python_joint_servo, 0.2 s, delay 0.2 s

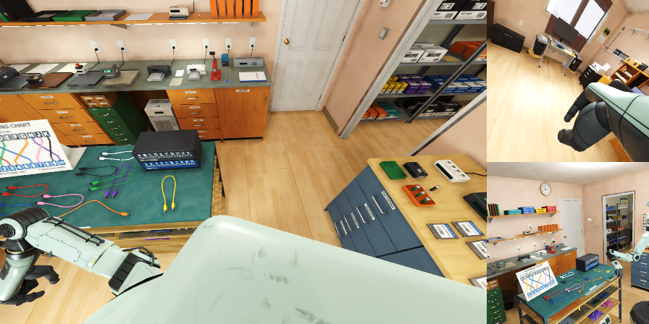R joints 4 37 76 44 -103 -66, 683 105 997, -3 11 -99, 23 97 10, 8, tips 20 36 149, 21 76 150, 8 52 89, -13 48 79. Torso joints 703. Base. Head -74 52. Camera 51 -72 1676, 17 -59 -79, -96 -28 0
arm.servo_j([0.073, 0.639, 1.330, 0.771, -1.799, -1.148])
arm.gripper.move(0.008)
arm.move_thumb(0.020, 0.036, 0.149)
arm.move_index(0.021, 0.076, 0.150)
arm.move_middle(0.008, 0.052, 0.089)
arm.move_ring(-0.013, 0.048, 0.079)
torso.move(0.703)
base.move(0.000, 0.000, 0.000)
head.move(-1.291, 0.907)

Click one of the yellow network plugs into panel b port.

arm.servo_j([0.074, 0.640, 1.327, 0.771, -1.798, -1.150])
arm.gripper.move(0.009)
arm.move_index(0.021, 0.075, 0.150)
arm.move_ring(-0.013, 0.048, 0.080)
base.move(0.000, 0.000, -0.207)
head.move(-1.289, 0.907)
